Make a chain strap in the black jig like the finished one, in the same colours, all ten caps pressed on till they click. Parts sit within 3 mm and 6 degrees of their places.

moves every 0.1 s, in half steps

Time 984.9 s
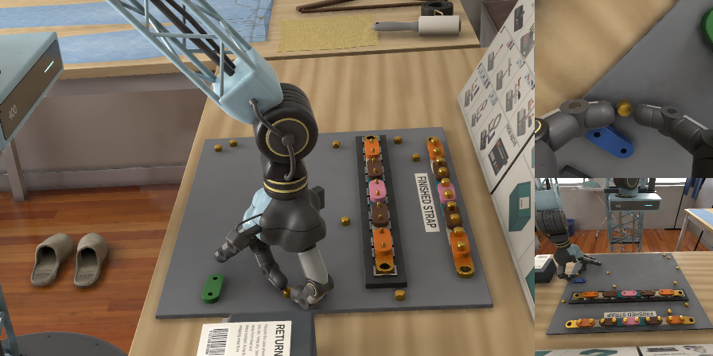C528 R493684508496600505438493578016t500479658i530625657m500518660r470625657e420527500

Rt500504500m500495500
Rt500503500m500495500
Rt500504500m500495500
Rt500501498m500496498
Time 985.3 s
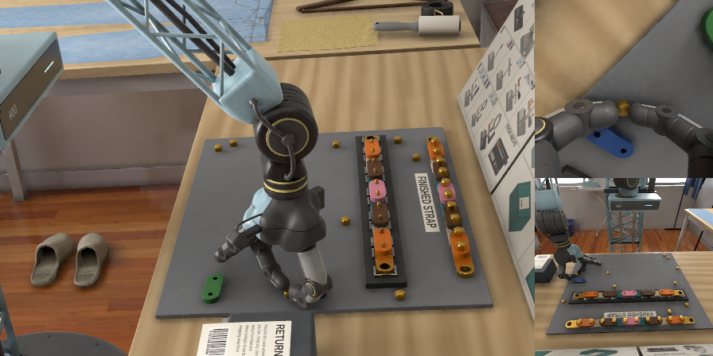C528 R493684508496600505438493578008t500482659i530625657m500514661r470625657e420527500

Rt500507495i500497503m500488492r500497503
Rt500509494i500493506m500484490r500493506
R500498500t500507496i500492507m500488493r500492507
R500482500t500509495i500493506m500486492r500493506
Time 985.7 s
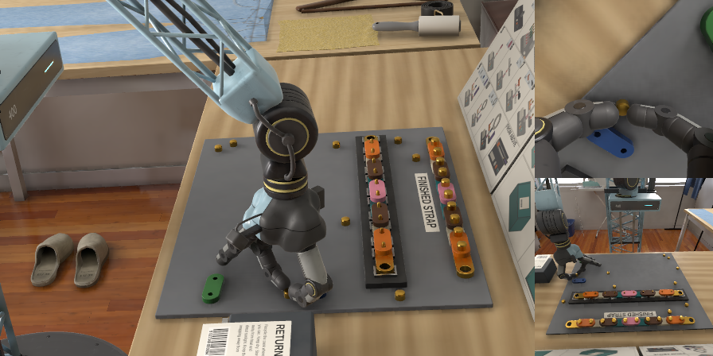C528 R493683508496600505438493578007t500483658i530619662m500513659r470619662e420527500

R502462502t500510495i500495504m500485492r500495504
R515440508t500510494i500496503m500484491r500496503
R536430518500498500500t500511494i500497502m500483491
R564440528500496500500t500512493m500482490r500498501
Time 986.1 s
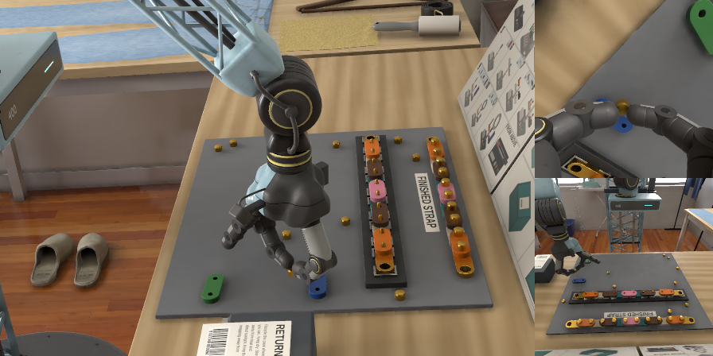C528 R496673510496600505438494578007t500483658i530614666m500513660r470614666e418522503

R584460540500496502500i500497502m500481489r500497502
R599482546500496502500i500495503r500496503e558530519
R601494548500496500500t500513492m500480488r500494504
R595502545i500495503m500479487r500496503
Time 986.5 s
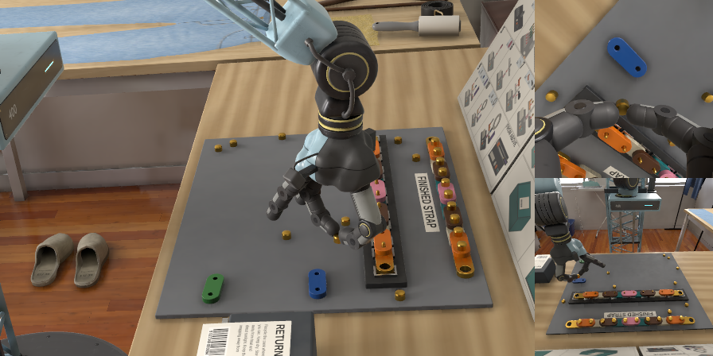C528 R515667519495600505435493576006t500483658i530609669m500513660r470610669e428526507

R586504540500498498500t500514492i500494503r500499501
R564510532500498498500t500514491i500494503m500478486r500499500
R540512518t500515491i500494503r500501499
R517510507i500493503m500477485
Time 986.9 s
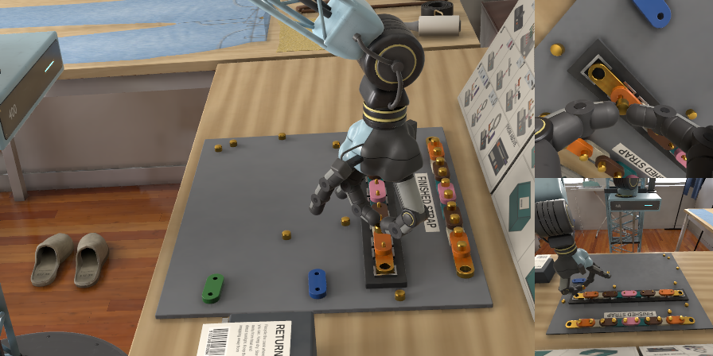C528 R529669525495600505435493575006t500483658i530603672m500512660r470605672e438533511

R507504503t500515490i500493503r500504498
hold
hold
R500500500i500498501r500501499
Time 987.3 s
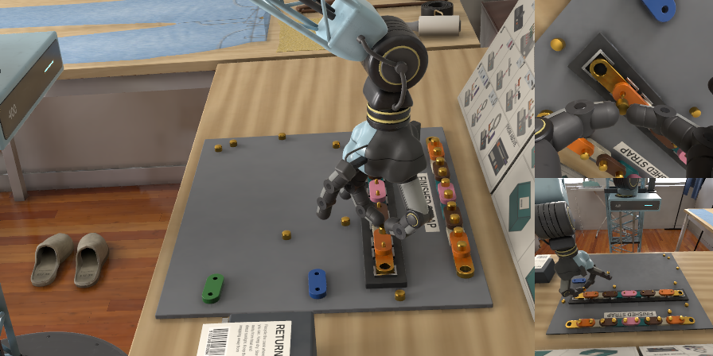C528 R530669526496600505434493575006t500483658i530596675m500513660r470608670e439534511

Rr500498501
R500502500r500496502
R498508502r500496502
R499516504r500496502
R498520502r500495502
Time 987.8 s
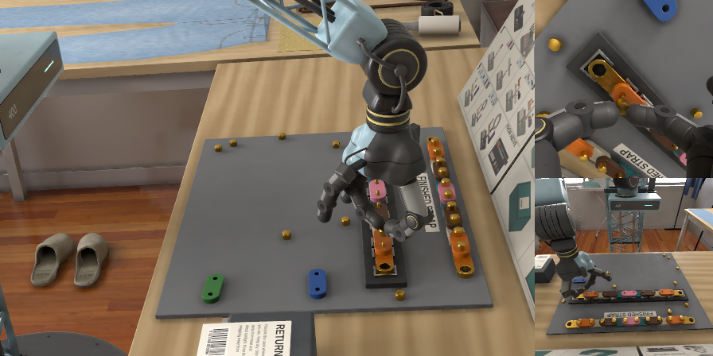C528 R530671526496600505434493575006t500483658i530595676m500513660r470603672e440534511

R498520500
R500516500r500495502
R500514502500498500500r500495502
hold
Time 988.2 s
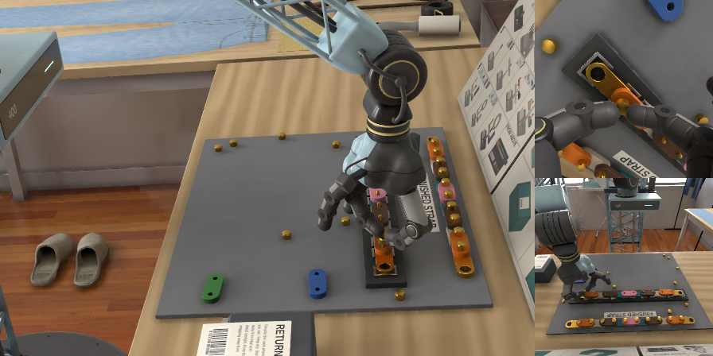C528 R530675526496600505434493575006t500483658i530595676m500513660r470598675e441536511

hold
hold
hold
R500506500
R500512500
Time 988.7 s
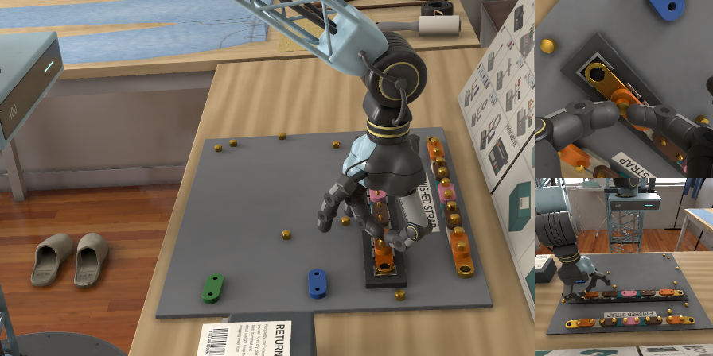C528 R530675526496600505434493575006t500483658i530595676m500513660r470595676e441537511

R500520500
R500526500
R500532500
R498536500
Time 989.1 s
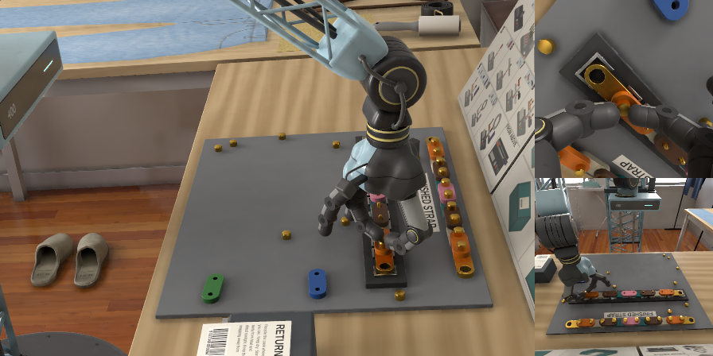C528 R530677526496600505434494575007t500484656i530595676m500514659r470595676e442538511

R498534500
R498530500
R498518500
R498504500
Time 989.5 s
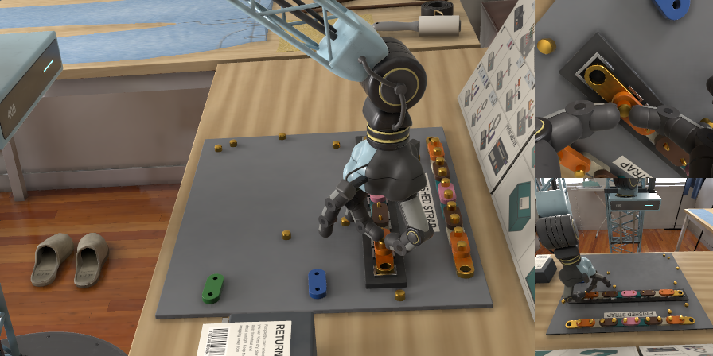C528 R530677526496600505434494575007t500484656i530595676m500515658r470595676e442538511

R498504500
R498504500
hold
hold
R500500500
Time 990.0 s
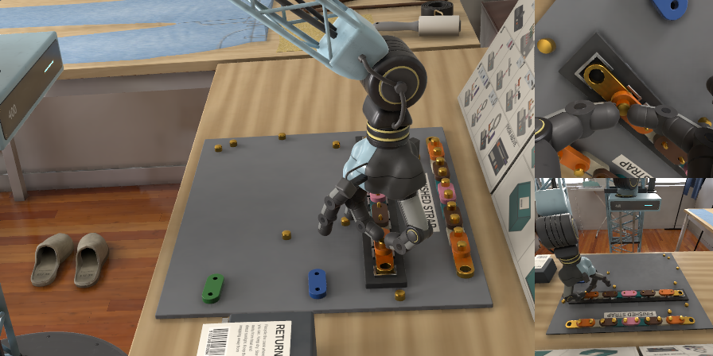C528 R530676526496600505434494575007t500483657i530595676m500513659r470595676e441537511

R500496500
R500494500
hold
hold
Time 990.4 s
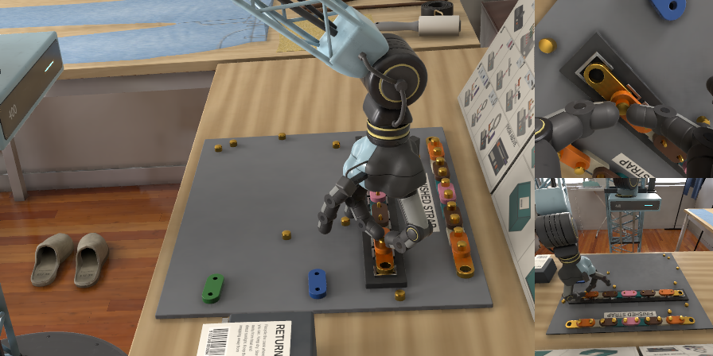C528 R530676526496600505434493575006t500483658i530595676m500513660r470595676e441537511

hold
R500502500t500512493m500482489
Rt500504498m500493497
R500502500t500499500m500500501
Rm500501500
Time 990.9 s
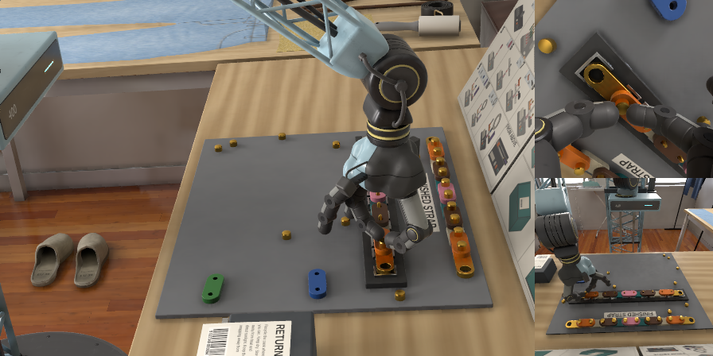C528 R530676526496600505434493575006t500483658i530595676m500513660r470595676e441537511

Rt500499500
R500502500t500498500m500502500
Rt500496500m500504500
R498498500t500493500i500510495m500509500r500510495
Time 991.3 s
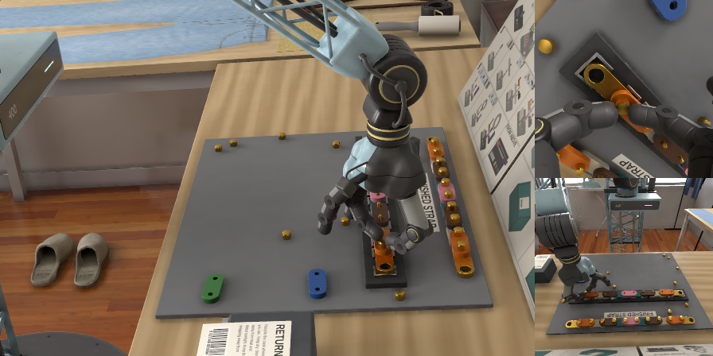C528 R530676526496600505434493575010t500481658i530595676m500515660r470595676e441537511

R498484502500502500500i500516491r500519489
R496470511500506500500t500496500i500517491r500520488
R487470533500518500500i500519488m500502500r500519487
R478482552500530500500i500515489r500513491e494464525
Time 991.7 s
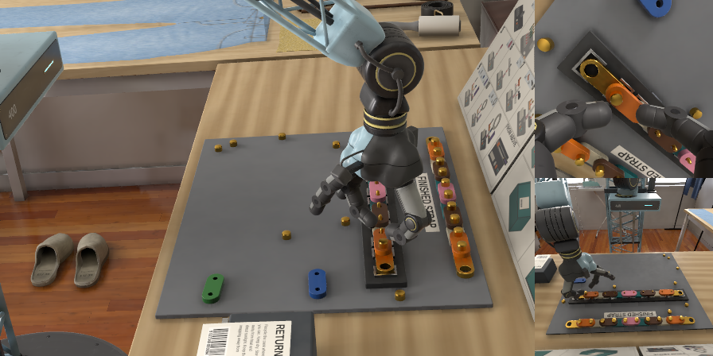C528 R529672529496600506438493578023t500476658i530613666m500522660r470615664e440533513

R474490563500536500500i500510492r500508493
R473496566500538502500i500506495r500504496
R473498566500538502500r500502498
R475502567500538500500
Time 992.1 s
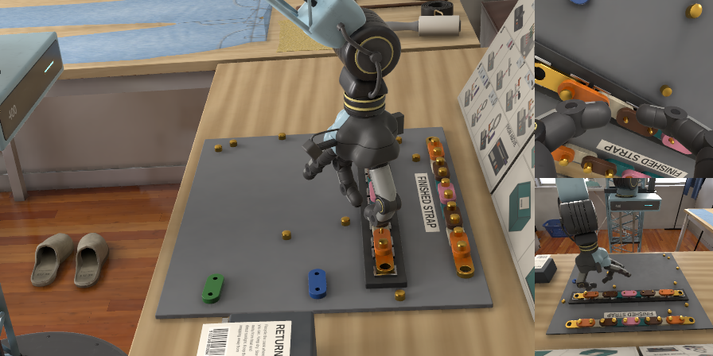C528 R523670542498600506462493592024t500475658i530625657m500522660r470623657e440525521

R475508565500538500500
R476512561500536500500
R481520544500528502500
R488526524500516502500
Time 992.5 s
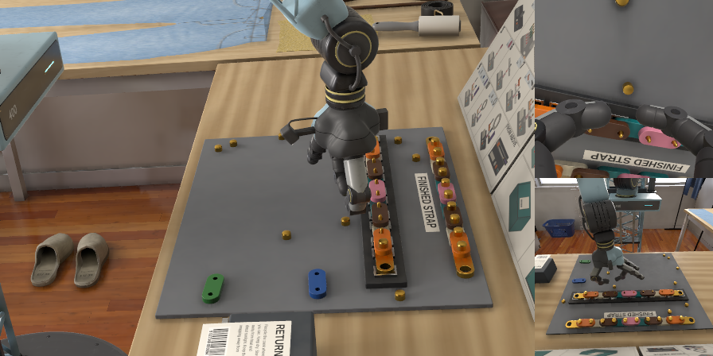C528 R519673554499600506486494599024t500475658i530625657m500522660r470625657e443520530

R496522511
R499512504500502500500
hold
hold
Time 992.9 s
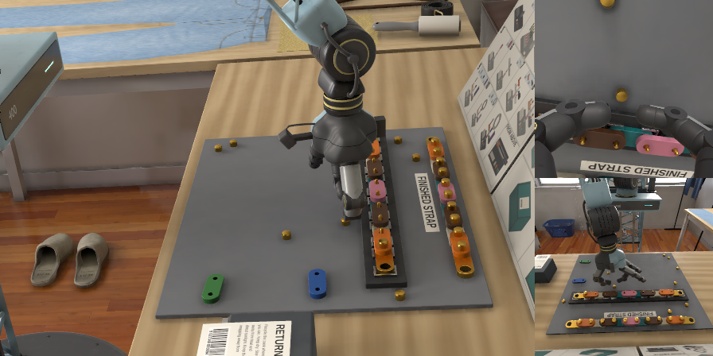C528 R518676556499600506489494599024t500475658i530625657m500522660r470624657e444521532

R500500500
hold
R498502500
R498514500
R498528500
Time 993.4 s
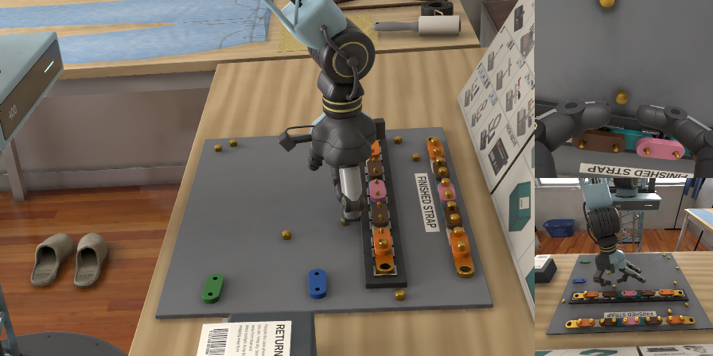C528 R518678556499600507489493599024t500475658i530625657m500522660r470624657e445521531

R500536500
R500534500
R500522500
hold
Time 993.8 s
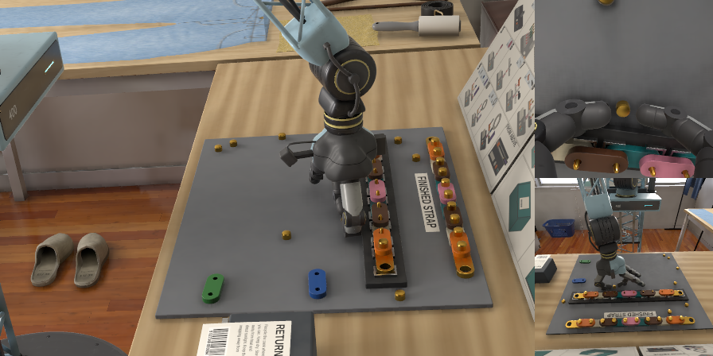C528 R518684556499600507489493599024t500475658i530625657m500522660r470624657e448526531

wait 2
Rt500502500m500498500
Rt500505500m500495500
Rm500495500
Rt500504500m500495500
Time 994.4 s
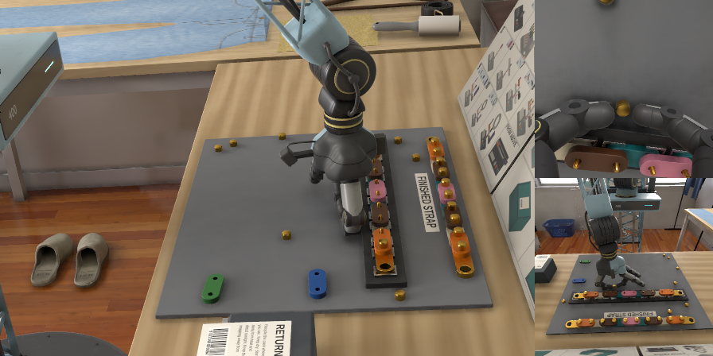C528 R518684556499600506489493599016t500479658i530625657m500518660r470624657e448525531

Rt500503500m500495500
Rt500503500m500495500
Rt500503500m500495500
Rt500504500m500495500
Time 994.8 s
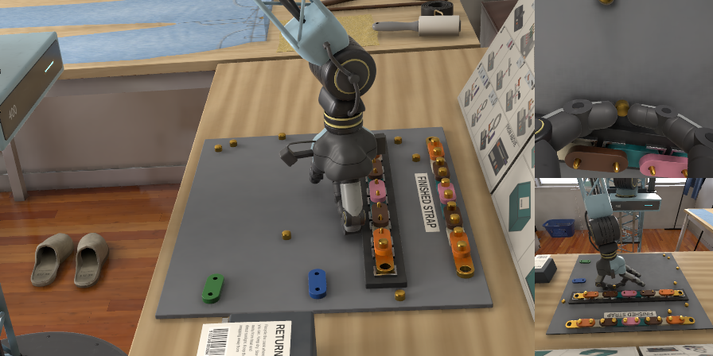C528 R518684556499600506489493599009t500481658i530625657m500514661r470624657e448525531

Rt500502498m500495497r500499501
Rt500507495i500496503m500487492r500495505
Rt500512492i500493506m500479486r500493506
Rt500514491i500492507m500478485r500493506
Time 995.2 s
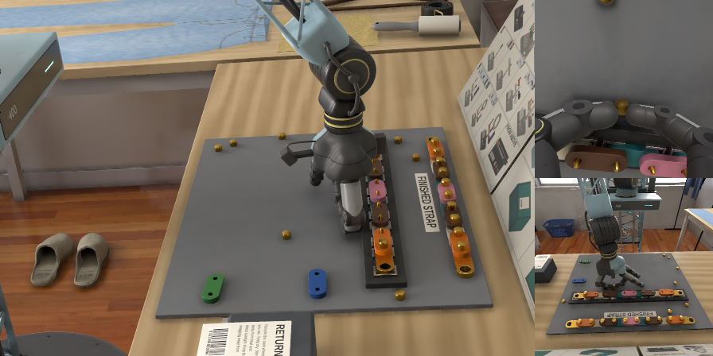C528 R518683556499600506489494599007t500482658i530620661m500512660r470620661e448525531

R498498500t500515491i500492506m500477485r500492506
R498484500i500492506r500492506
R500464500500498500500i500492506r500492506
R505446495500484500500i500492505r500492505
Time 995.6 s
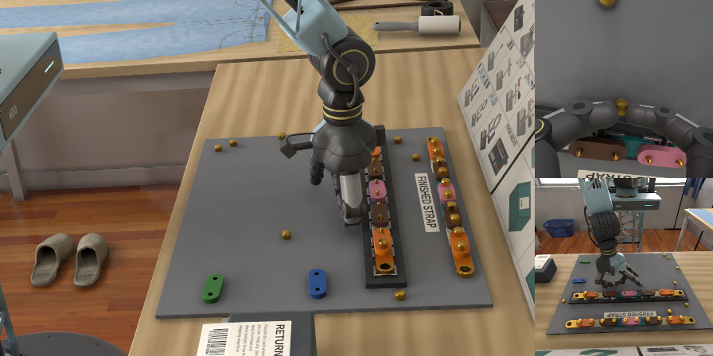C528 R518679556499600506487494599007t500482658i530612668m500512660r470611668e446523531

R508440488502470500500i500492505r500492505
R516446475502464500500i500496503r500493504
R522456462500462500500i500495503r500492504
R528472453500460500500
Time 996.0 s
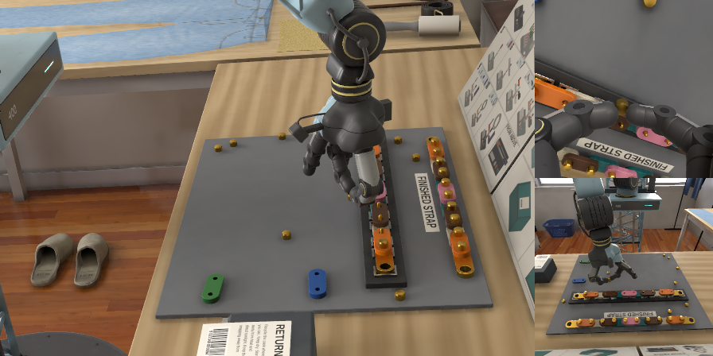C528 R521668550498600506462494592007t500482658i530604672m500512660r470602673e440521526

R532486448500460500500i500499500r500494503
R533498446500462500500i500499500r500494503
R534504448500464500500i500499500
R527510457500472500500i500496502
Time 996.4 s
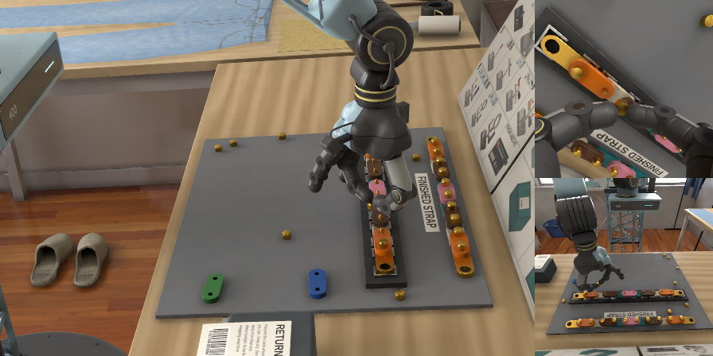C528 R528668539496600506438493579007t500482658i530602673m500512660r470596676e440528519

R519512468500482500500i500496502
R510510486i500496502
R505504493
R500502498
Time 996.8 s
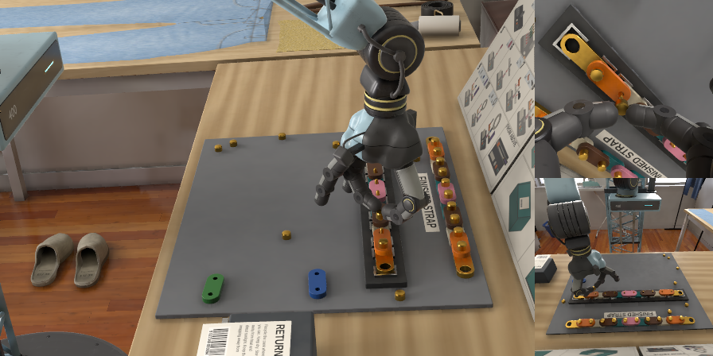C528 R530669536496600505434493575007t500482658i530598675m500512660r470595676e441532516

Ri500498501
hold
hold
R501508504500498500500
R503516504e505514495
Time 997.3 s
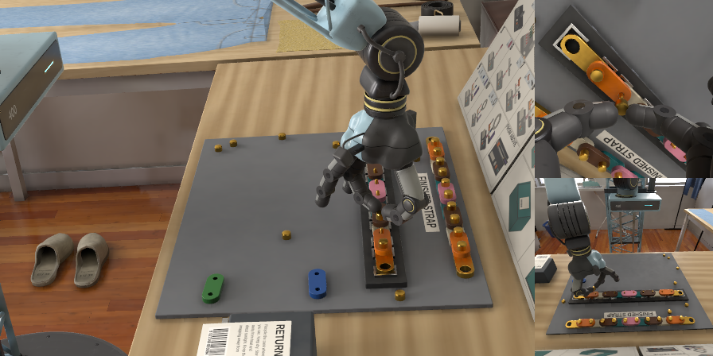C528 R530670536496600505434493575007t500482658i530596676m500512660r470595676e442532516

R503520504e507516493
R500518500
R498516500
R500514500
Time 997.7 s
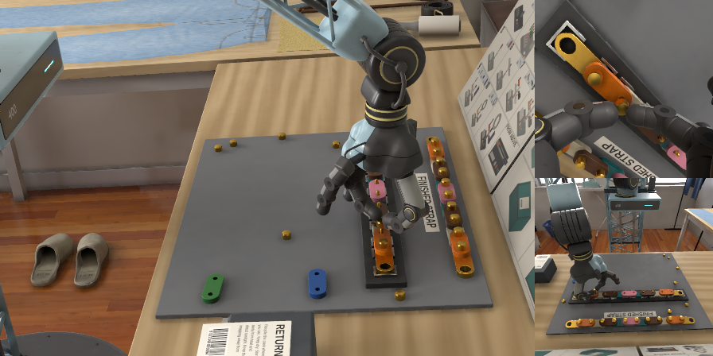C528 R530674536495600505434493575007t500482658i530596676m500512660r470595676e443535515

hold
R500502500
hold
hold
R500506500
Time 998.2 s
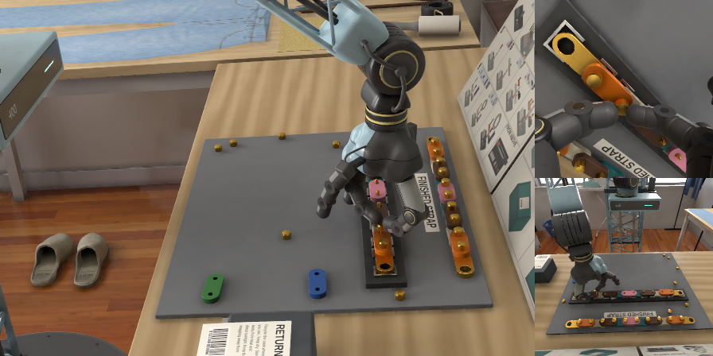C528 R530675536496600505434493575007t500482658i530596676m500512660r470595676e443535515

R500512500
R500520500
R500522500
R498528500
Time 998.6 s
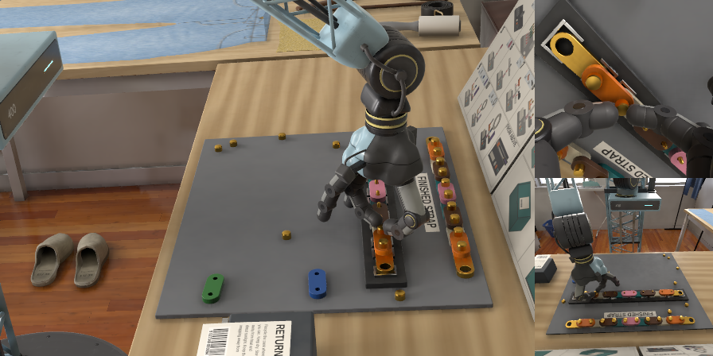C528 R530677536496600505434493575007t500482657i530596676m500513659r470595676e444537515

R498532500
R498532500
R498528500
R498510500
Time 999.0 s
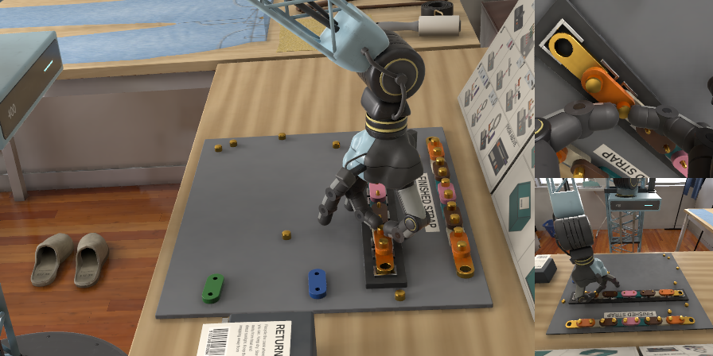C528 R531678536496600505434494575007t500483655i530596676m500514658r470595676e445537515

R498498500
R498496500
hold
hold
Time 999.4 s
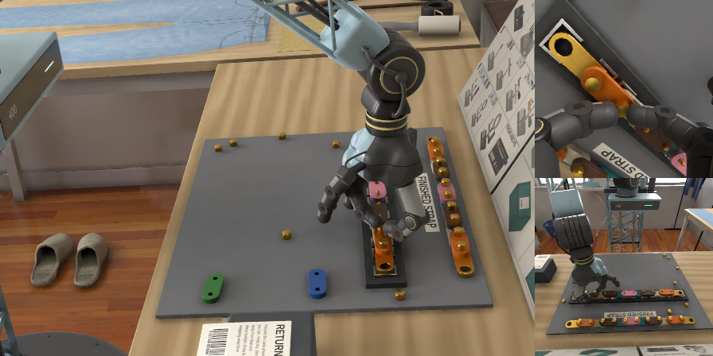C528 R530677536496600505434493575007t500482657i530596676m500512659r470595676e444537515

hold
R498496500
R498494500
R500494500
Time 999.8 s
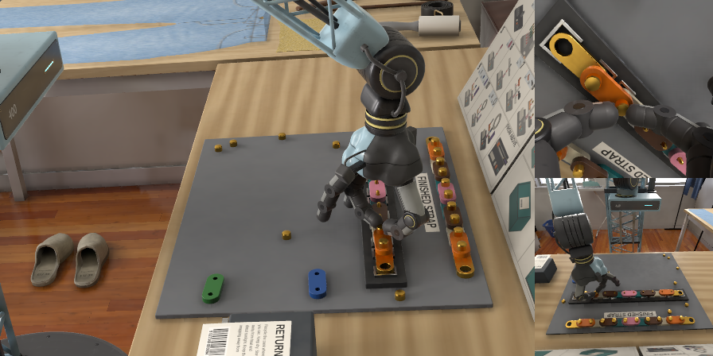C528 R530676536496600505434493575006t500482657i530596676m500512660r470595676e444536515

hold
hold
hold
R500498500
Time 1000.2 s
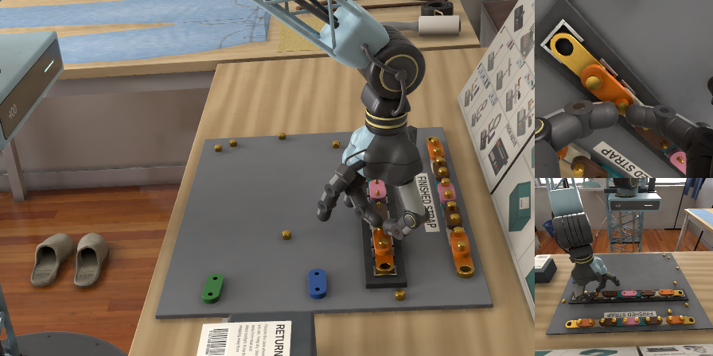C528 R530676536496600505434493575006t500482658i530596676m500512660r470595676e444536515

R500496500
hold
hold
hold
R500498500
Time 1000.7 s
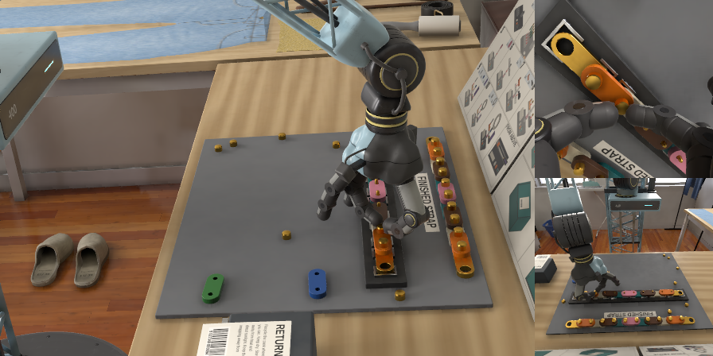C528 R530676536496600505434493575006t500482658i530596676m500512660r470595676e444536515

R500496500
hold
hold
hold
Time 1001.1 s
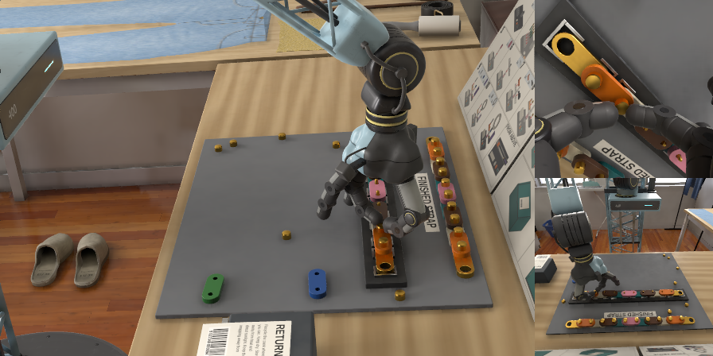C528 R530675536496600505434493575006t500482658i530596676m500512660r470595676e444536515

R498502500t500508496m500488494
R498504500t500500499m500499500
R500504500t500499500m500501500
hold
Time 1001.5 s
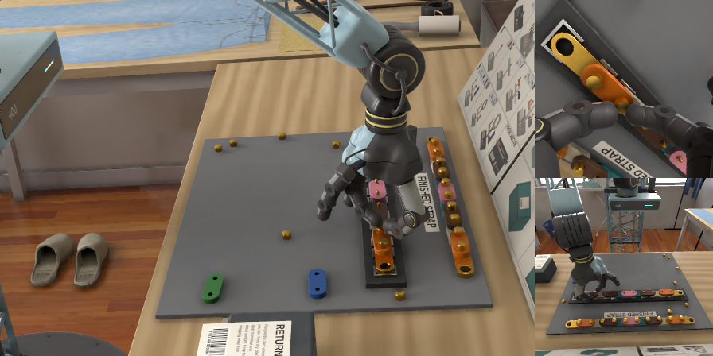C528 R530676536496600505434493575007t500482657i530596676m500512660r470595676e444536515

Rt500498500m500502500
Rm500502500
Rt500495500i500502499m500506500r500502499
R498498500t500493500i500515492m500508500r500515492
R498486500t500495500i500517490r500522487
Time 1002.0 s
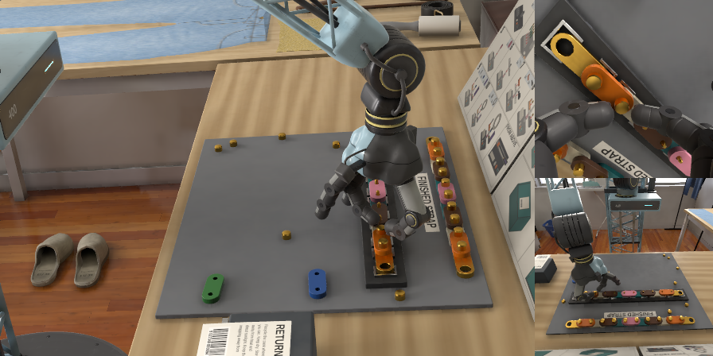C528 R530676536495600505434493575019t500477657i530604672m500519660r470602673e444536515

R492472503t500498500i500516490r500523485
R467472512500494500500i500511492m500502500
R439480521500486500500i500512491r500510492
R417488526500480500500i500510492r500506495
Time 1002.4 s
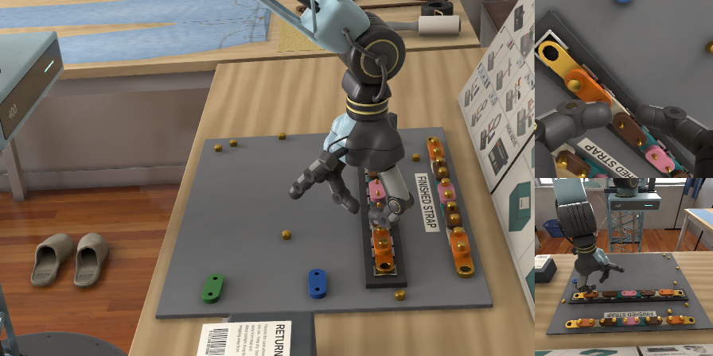C528 R522671539496600505429494570022t500476657i530620662m500522660r470622660e439529516

R408492530500480500500
R404498533500478500500e457460495
R406502530500478502500r500501499e461466495
R413508527502480502500i500501499e469472499
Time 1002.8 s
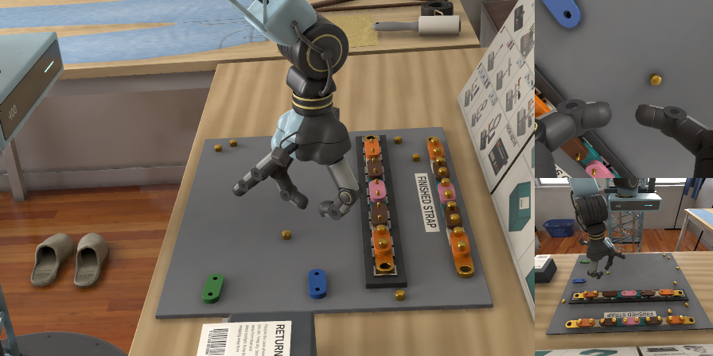C528 R502671545495600503419494559022t500476657i530624658m500522660r470624657e431520515

R425514525502484502500e480478501
R448522519500488502500e494496499
R475524508500494502500e506508499
R492520503
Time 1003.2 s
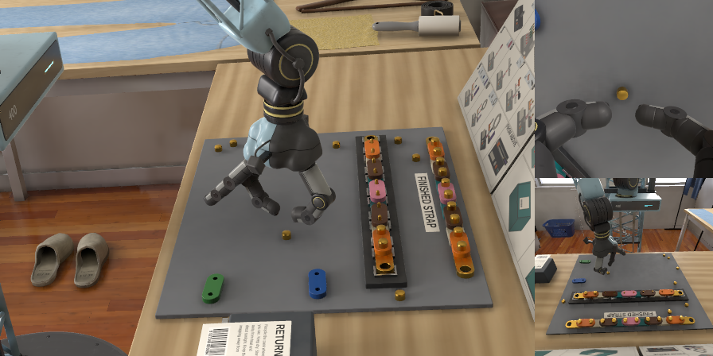C528 R493675548494600503415493553022t500476657i530623658m500522660r470624657e429518516

hold
R498502500
hold
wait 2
R502508500
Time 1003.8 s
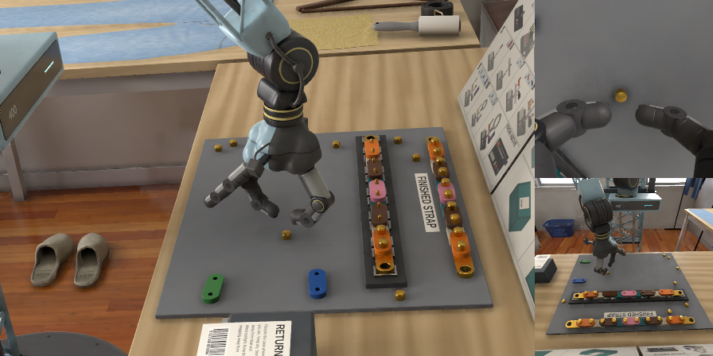C528 R493676549494600504415493553022t500476657i530623658m500522660r470624657e429518516

R502518500
R502528500
R502530500
R500526498
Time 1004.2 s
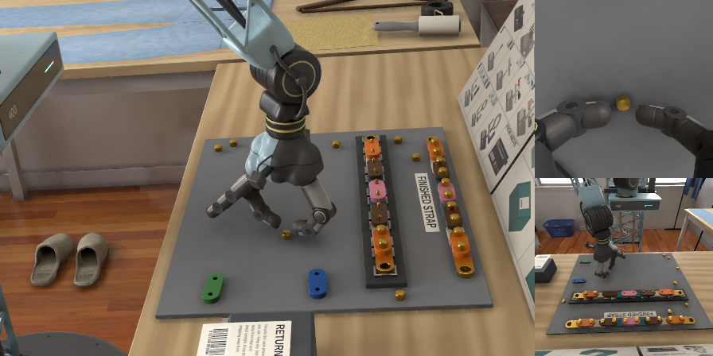C528 R493682548494600504415493553022t500476657i530623658m500522660r470624657e432522515

R500520498
R500512500
R500504502
hold
